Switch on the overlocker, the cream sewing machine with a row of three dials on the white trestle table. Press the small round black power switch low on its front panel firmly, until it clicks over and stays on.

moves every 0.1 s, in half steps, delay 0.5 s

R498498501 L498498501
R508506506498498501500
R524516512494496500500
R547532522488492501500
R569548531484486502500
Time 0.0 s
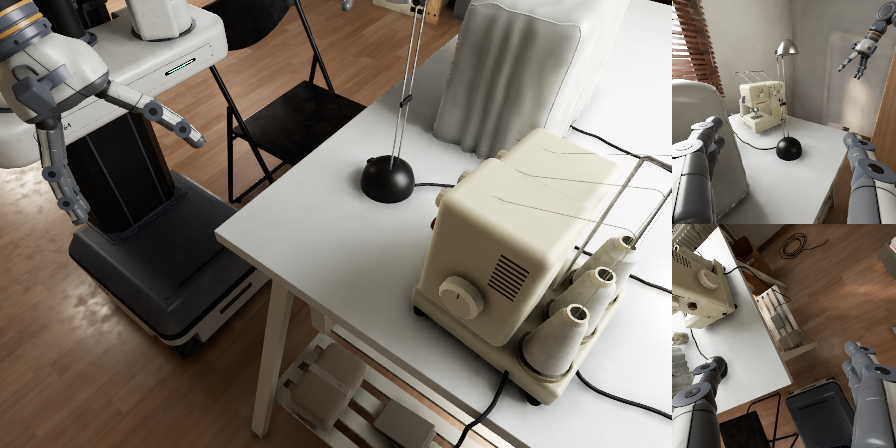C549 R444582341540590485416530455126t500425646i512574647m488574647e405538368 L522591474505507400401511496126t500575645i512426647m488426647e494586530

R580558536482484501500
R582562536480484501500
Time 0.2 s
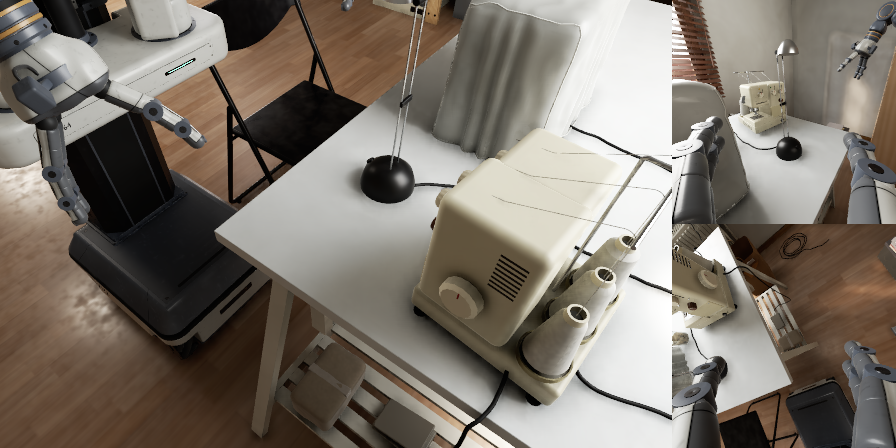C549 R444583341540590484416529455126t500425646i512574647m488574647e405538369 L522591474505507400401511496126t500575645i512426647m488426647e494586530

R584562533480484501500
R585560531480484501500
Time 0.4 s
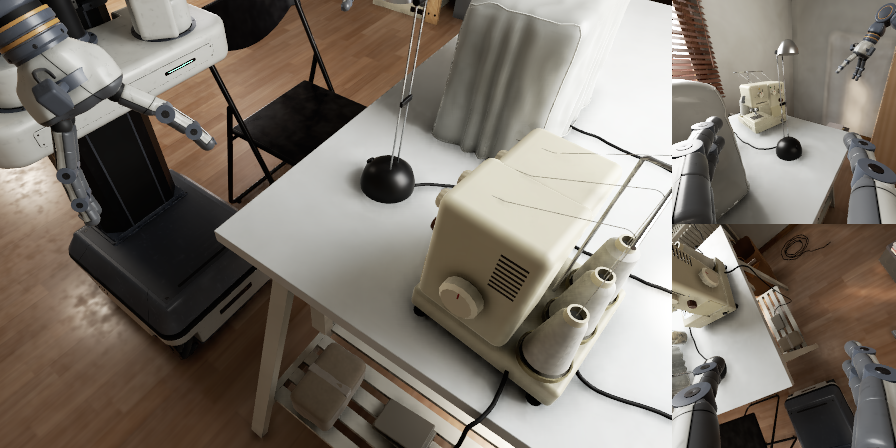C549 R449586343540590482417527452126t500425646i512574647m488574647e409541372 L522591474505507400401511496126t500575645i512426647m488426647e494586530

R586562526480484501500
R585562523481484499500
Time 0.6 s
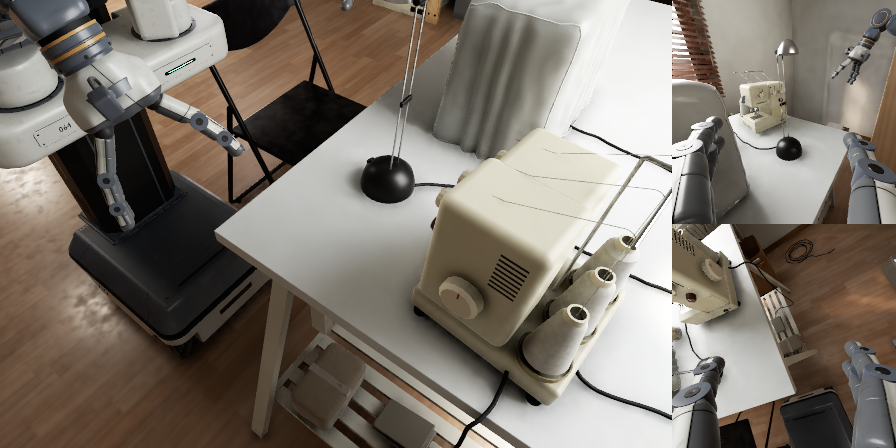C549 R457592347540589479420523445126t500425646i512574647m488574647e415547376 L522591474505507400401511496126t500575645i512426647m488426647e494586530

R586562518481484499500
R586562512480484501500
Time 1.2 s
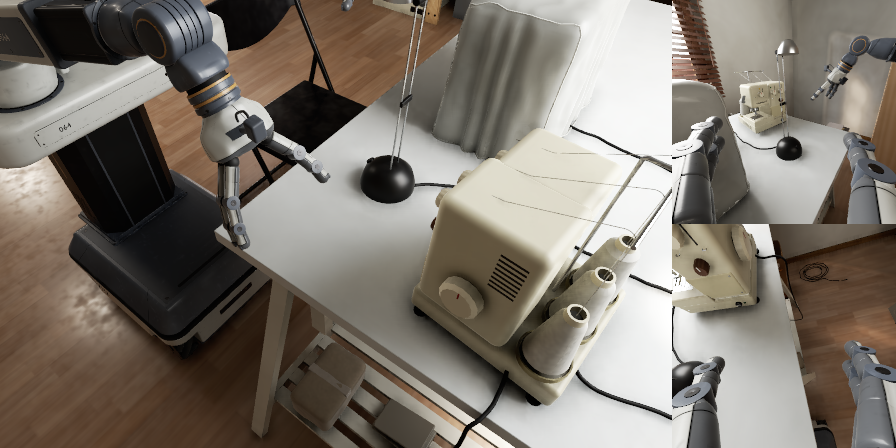C549 R485613355544584467431508428126t500425646i512574647m488574647e436565388 L522591474505507400401511496126t500575645i512426647m488426647e494586530

R545532475487490499500
R528518480493494498500
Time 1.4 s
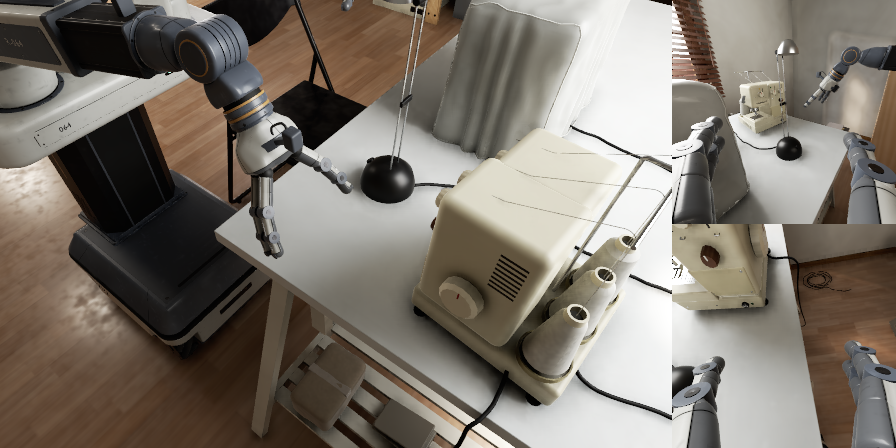C549 R494620356545582464435502424126t500425646i512574647m488574647e444572390 L522592474505507400401511496126t500575645i512426647m488426647e494586530

R513508488496496499500
hold
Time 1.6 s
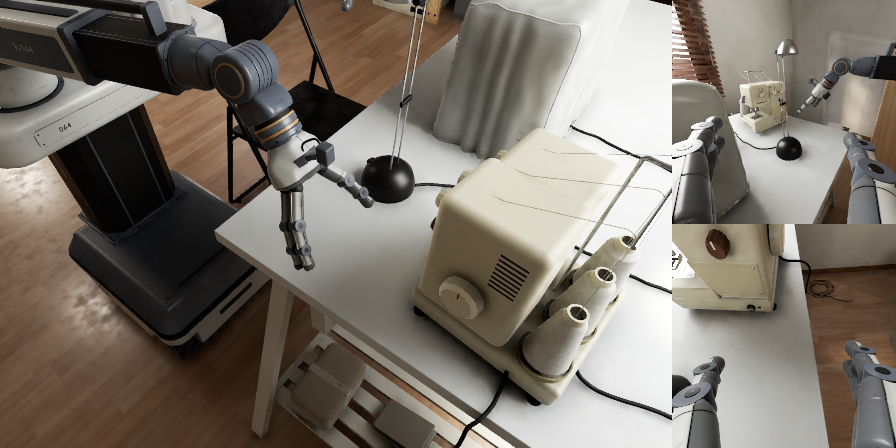C549 R503626355546579461439496421126t500425646i512574647m488574647e451578390 L522592474505507400401511496126t500575645i512426647m488426647e494586530

hold
R498496499
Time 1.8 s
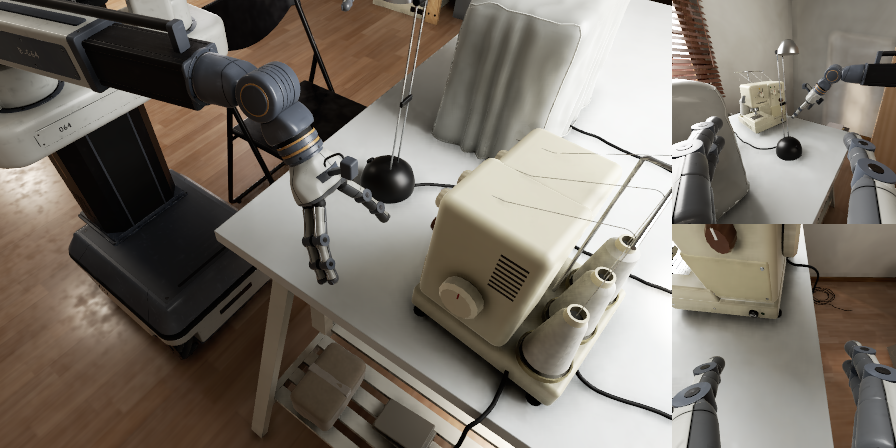C549 R508631352548578459443492419126t500425646i512574647m488574647e456583388 L522592474505507400401511496126t500575645i512426647m488426647e494586530

hold
R498496499
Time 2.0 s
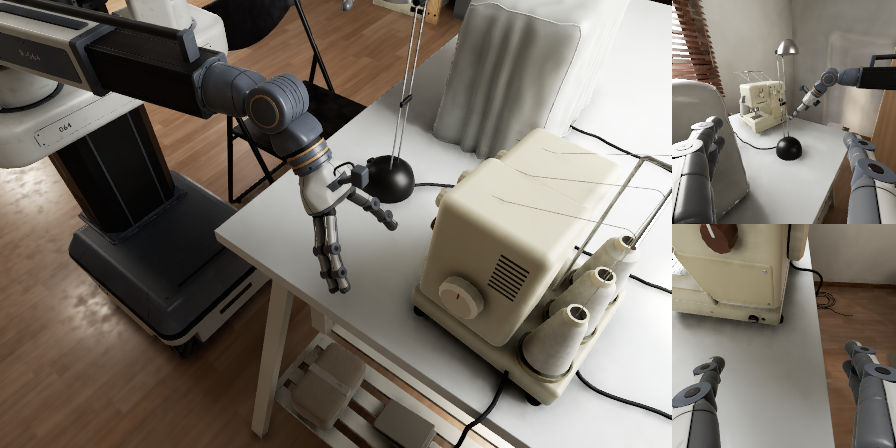C549 R510632351549577458444491418126t500425646i512574647m488574647e457584387 L522592474505507400401511496126t500575645i512426647m488426647e494586530

R496494499
hold
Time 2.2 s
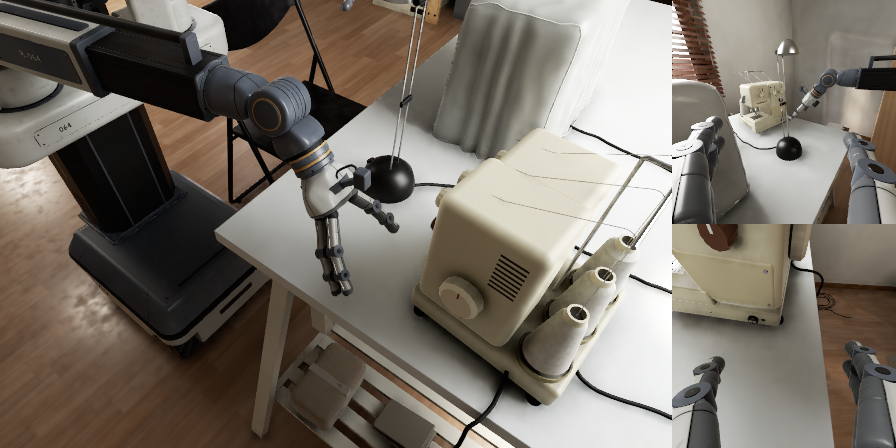C549 R510632351549577458444491418126t500425646i512574647m488574647e457584387 L522592474505507400401511496126t500575645i512426647m488426647e494586530

R498496499
hold
hold
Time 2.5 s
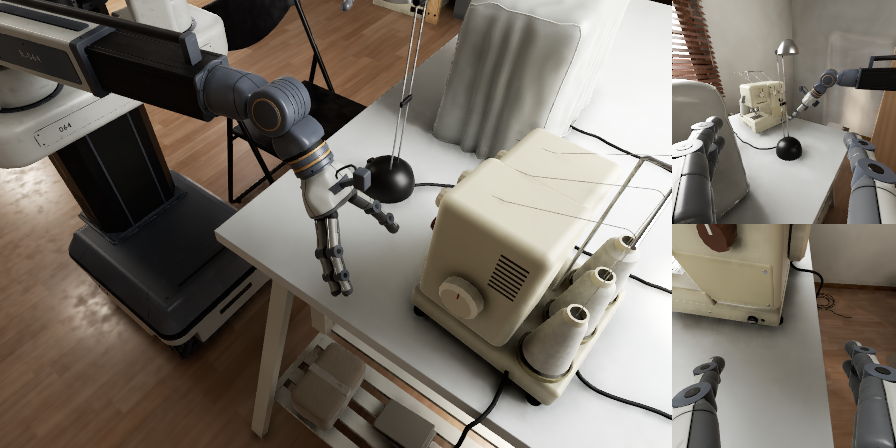C549 R510632351549577458444491418126t500425646i512574647m488574647e457584387 L522592474505507400401511496126t500575645i512426647m488426647e494586530

R508512483
R520528468
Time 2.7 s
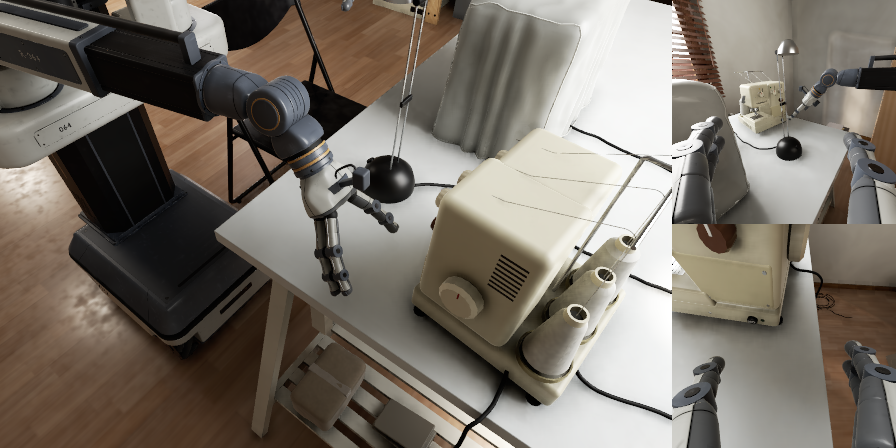C549 R510632350549577458444491418126t500425646i512574647m488574647e457584387 L522592474505507400401511496126t500575645i512426647m488426647e494586530

R531538452
R534538449
R531528454
R526514464
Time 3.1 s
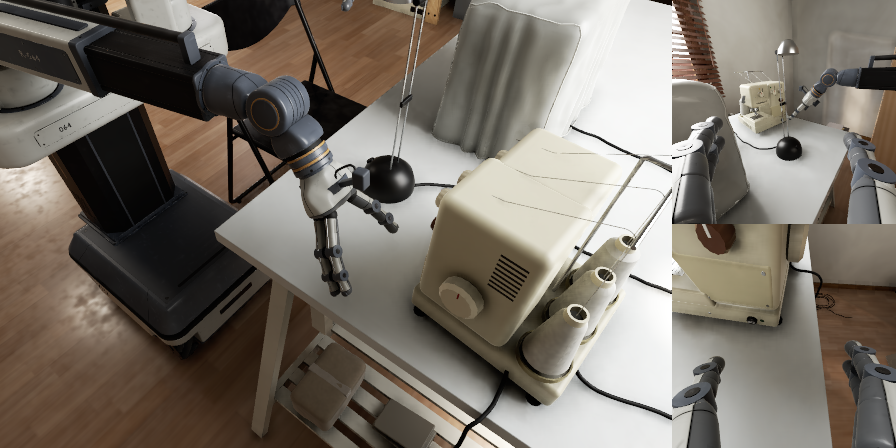C549 R510632350549577458444491418126t500425646i512574647m488574647e458585386 L522592474505507400401511496126t500575645i512426647m488426647e494586530

R520504476
R514500484
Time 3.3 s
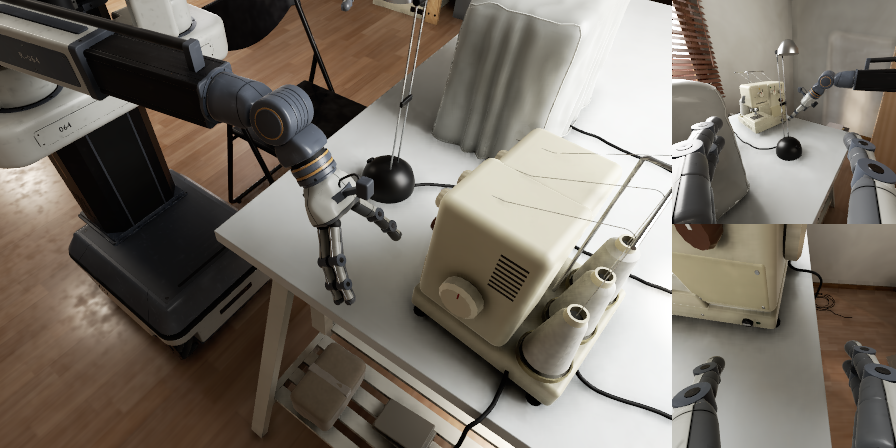C549 R513636346549577458444491418126t500425646i512574647m488574647e461588382 L522592474505507400401511496126t500575645i512426647m488426647e494586530

R509498489
R506496492
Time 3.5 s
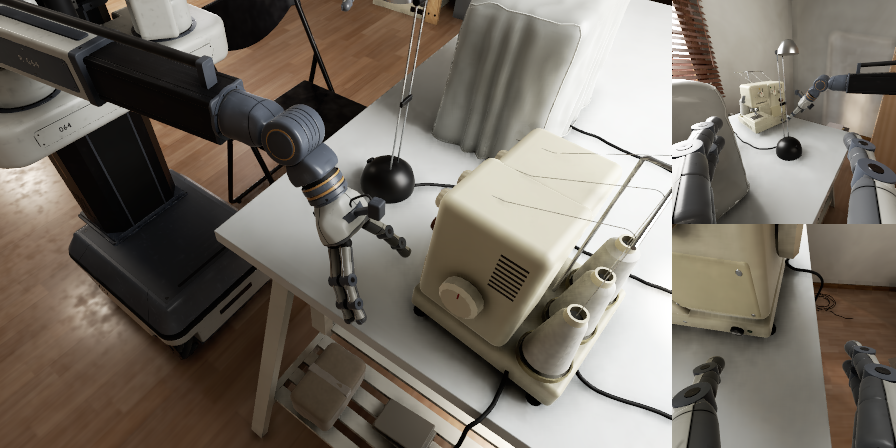C549 R517640340549577458444491418126t500425646i512574647m488574647e465591377 L522592474505507400401511496126t500575645i512426647m488426647e494586530

R505496495
hold
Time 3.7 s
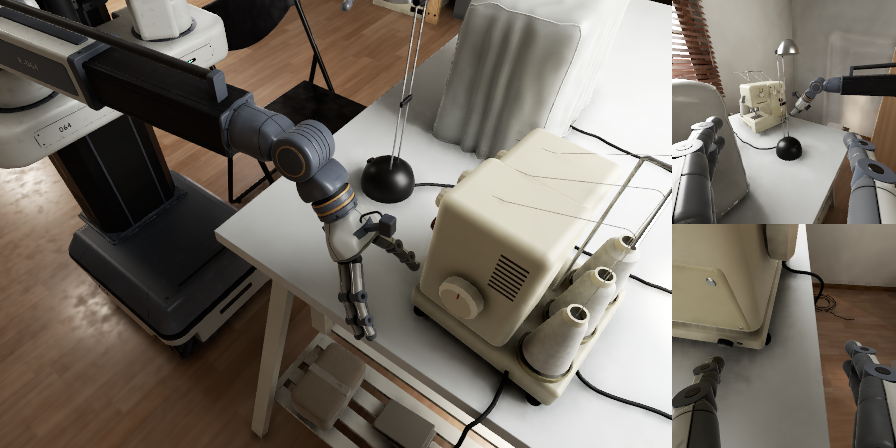C549 R520641337549577458444491418126t500425646i512574647m488574647e468592374 L522592474505507400401511496126t500575645i512426647m488426647e494586530

hold
R490496509
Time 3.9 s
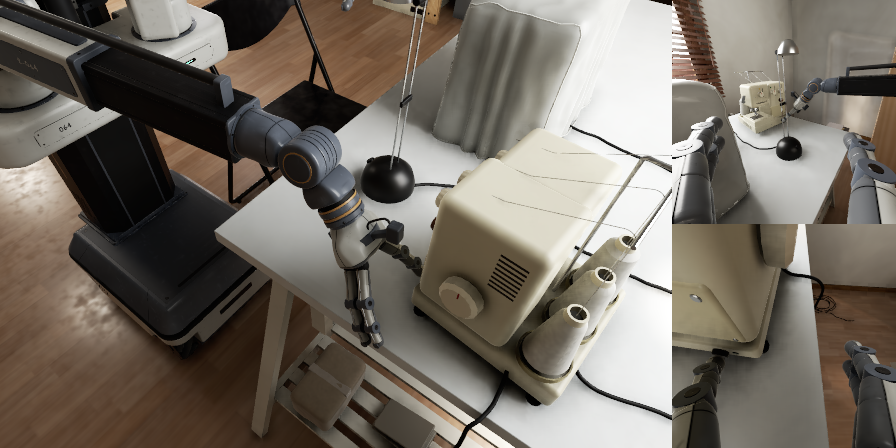C549 R521642336549577458444491418126t500425645i512574647m488574647e469592373 L522592474505507400401511496126t500575645i512426647m488426647e494586530

R479494520
R462486537t500501501
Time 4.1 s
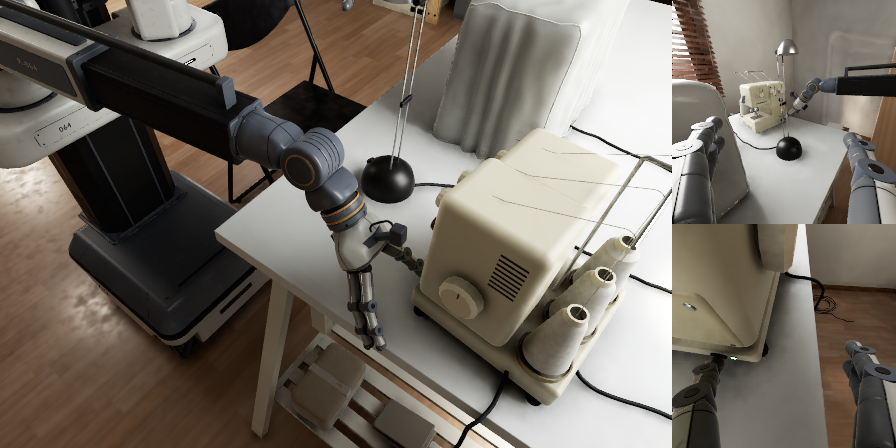C549 R522642335549577459444491417126t500424645i512574647m488574647e470592373 L522591474505507400401511496126t500575645i512426647m488426647e494586530

R450476551t500501500
R444466554
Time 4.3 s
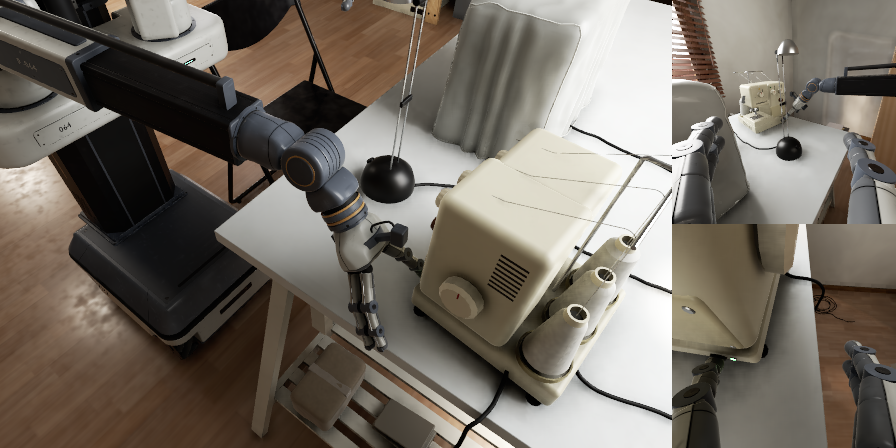C549 R522642335549577459445491417126t500424645i512574647m488574647e470592372 L522591474505507400401511496126t500575645i512426647m488426647e494586530

R446458552
R450450547t500499500
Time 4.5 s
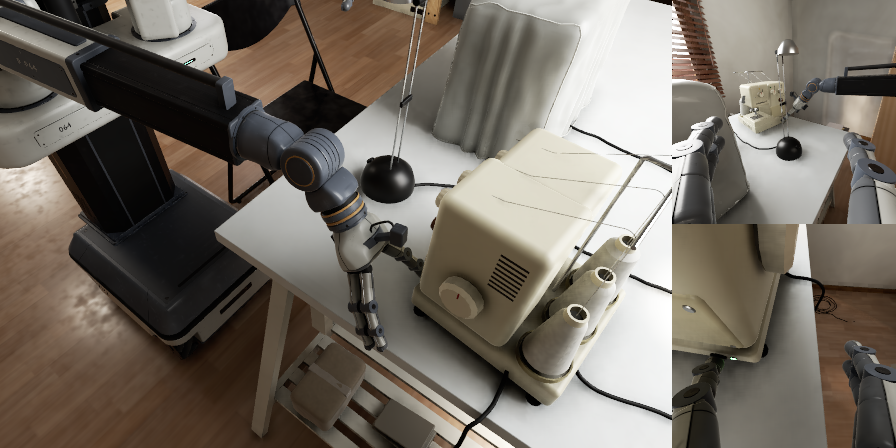C549 R521641336549577459445491417126t500424645i512574647m488574647e467592374 L522592474505507400401511496126t500575645i512426647m488426647e494586530

R458450543
R469460531
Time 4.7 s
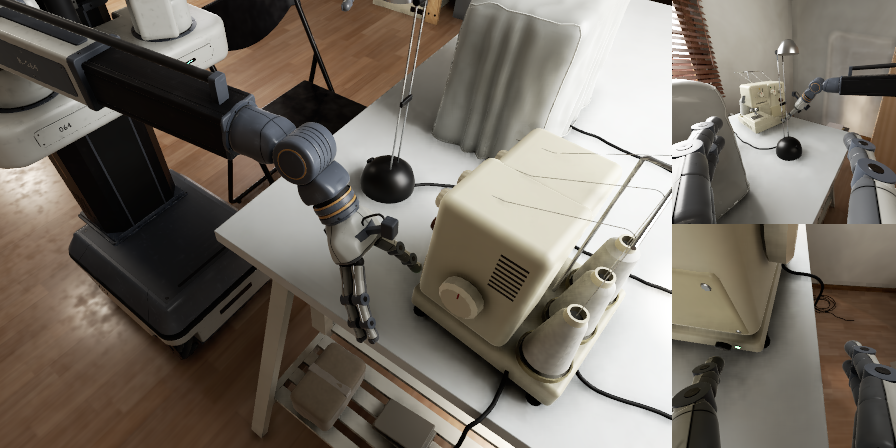C549 R516640340549577458444491418126t500425646i512574647m488574647e462590379 L522592474505507400401511496126t500575645i512426647m488426647e494586530

R480474518
R489484507
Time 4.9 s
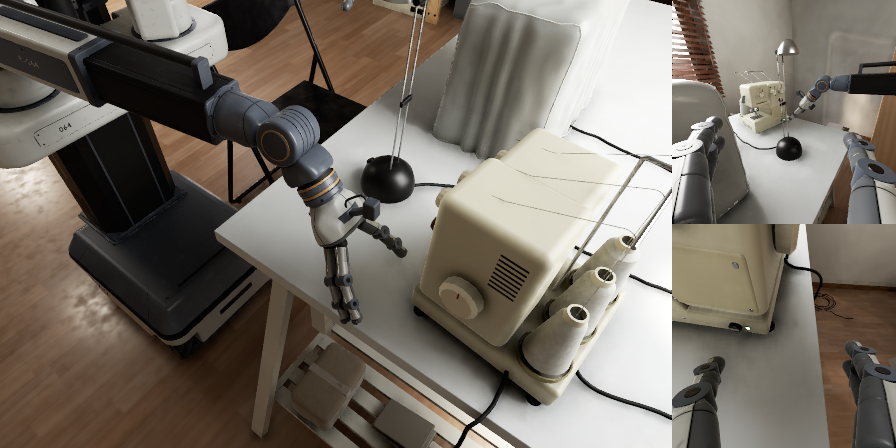C549 R511636346549576458444491418126t500426646i512574647m488574647e457587384 L522592474505507400401511496126t500575645i512426647m488426647e494586530

hold
hold
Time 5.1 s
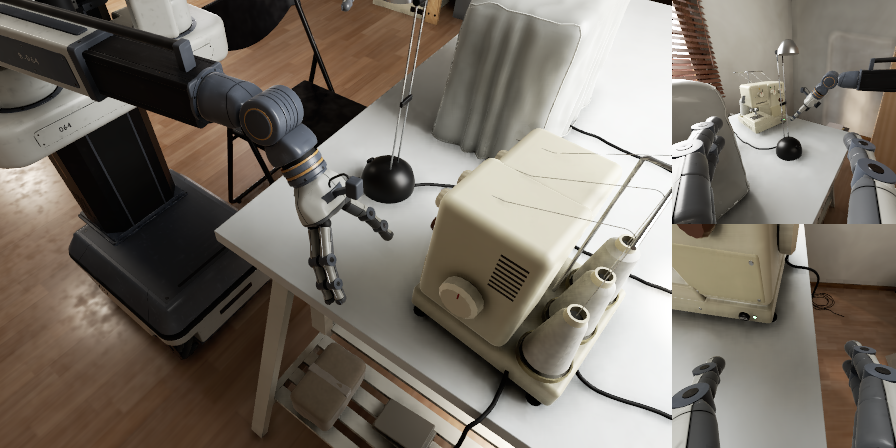C549 R506631351549576458444491418126t500425645i512574647m488574647e452583389 L522592474505507400401511496126t500575645i512426647m488426647e494586530

hold
hold
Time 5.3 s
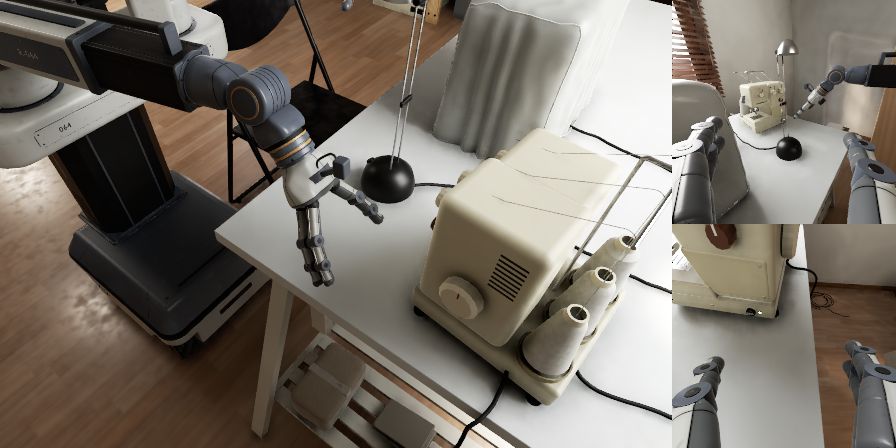C549 R503628354549576458444491418126t500424646i512574647m488574647e450580391 L522592474505507400401511496126t500575645i512426647m488426647e494586530

hold
R498500501
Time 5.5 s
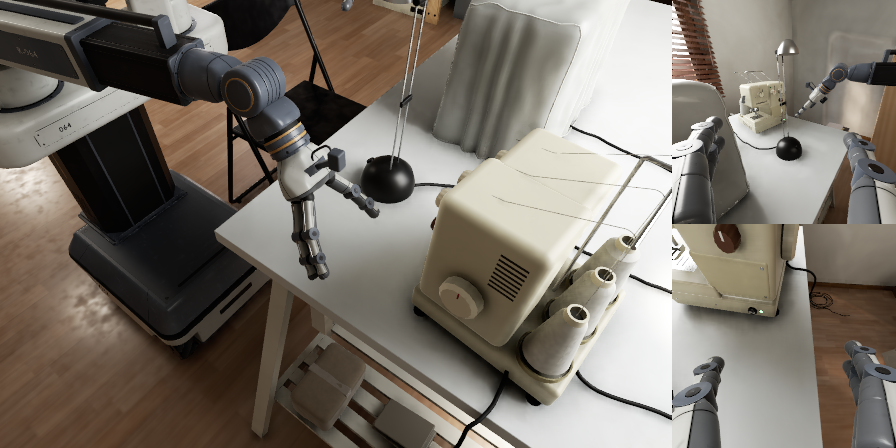C549 R502626354549577458444491418126t500424646i512574647m488574647e449580391 L522592474505507400401511496126t500575645i512426647m488426647e494586530

hold
R499498502
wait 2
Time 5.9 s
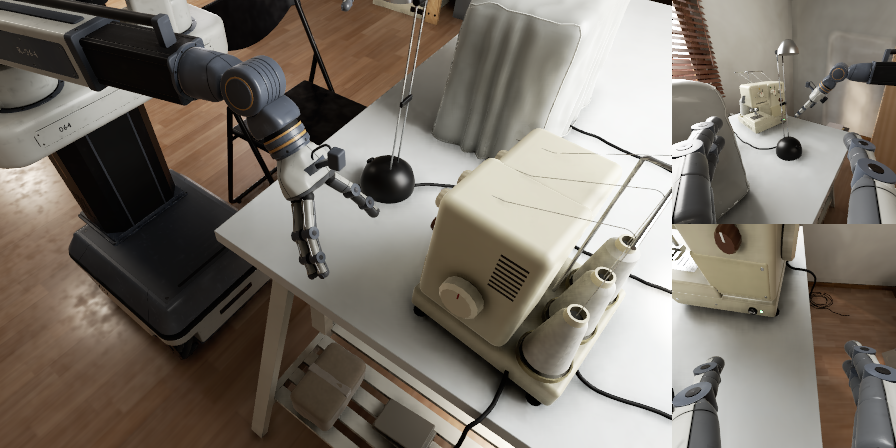C549 R502626354549577458444491418126t500424646i512574647m488574647e449580391 L522592474505507400401511496126t500575645i512426647m488426647e494586530

hold
hold
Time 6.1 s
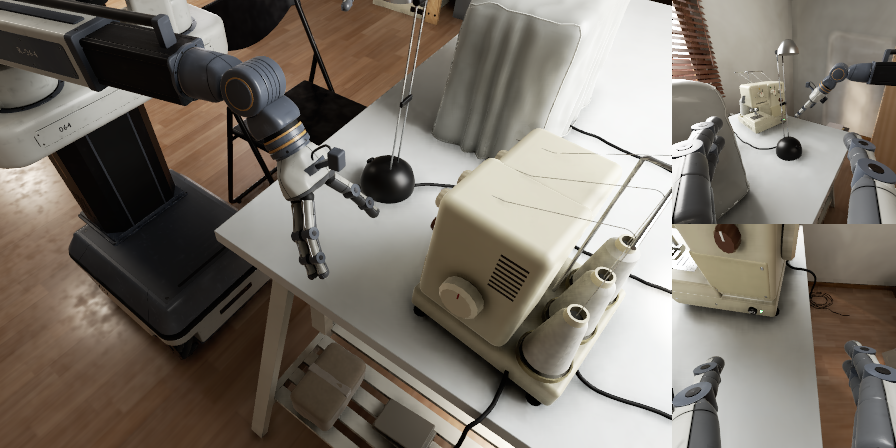C549 R502627354549577458444491418126t500424646i512574647m488574647e449580391 L522592474505507400401511496126t500575645i512426647m488426647e494586530

hold
hold
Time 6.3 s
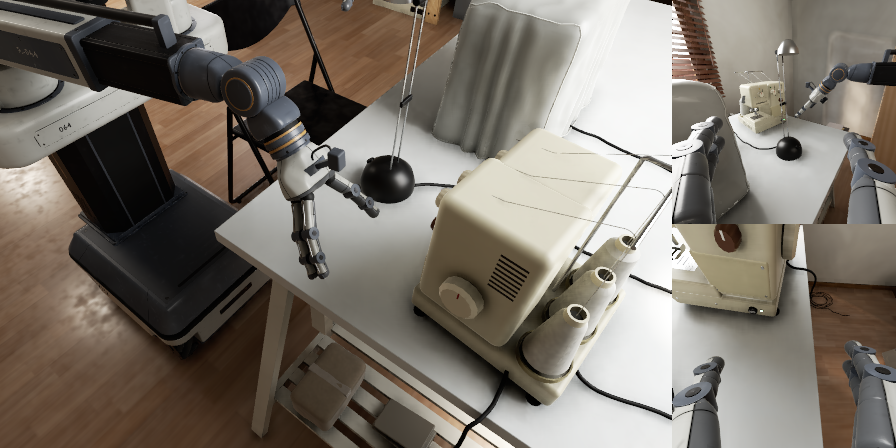C549 R502627354549577458444491418126t500424646i512574647m488574647e449580391 L522592474505507400401511496126t500575645i512426647m488426647e494586530

hold
hold
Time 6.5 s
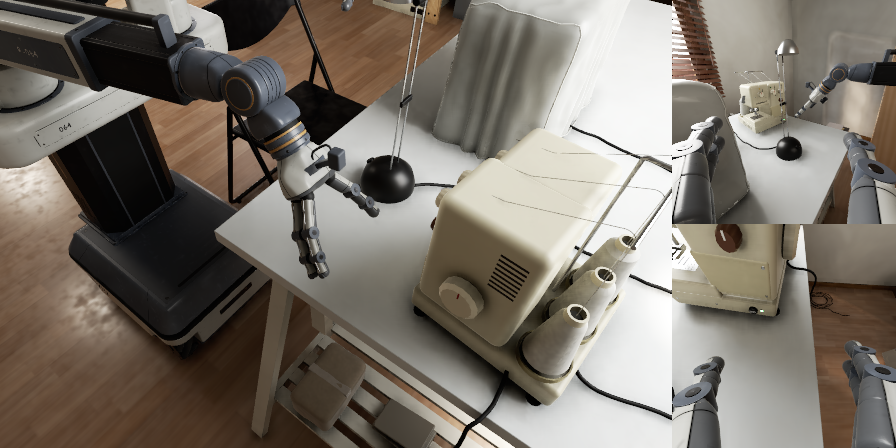C549 R502627354549577458444491418126t500424646i512574647m488574647e449580391 L522592474505507400401511496126t500575645i512426647m488426647e494586530

hold
hold
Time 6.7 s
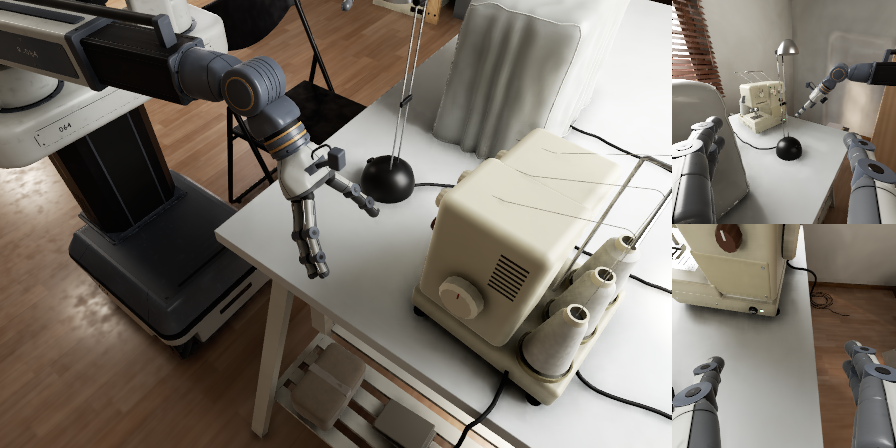C549 R502627354549577458444491418126t500424646i512574647m488574647e449580391 L522592474505507400401511496126t500575645i512426647m488426647e494586530

hold
hold
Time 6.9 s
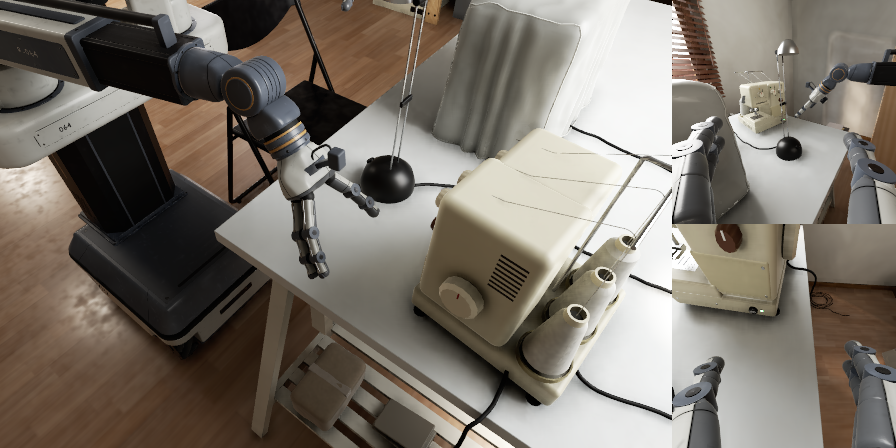C549 R502627354549577458444491418126t500424646i512574647m488574647e449580391 L522592474505507400401511496126t500575645i512426647m488426647e494586530

hold
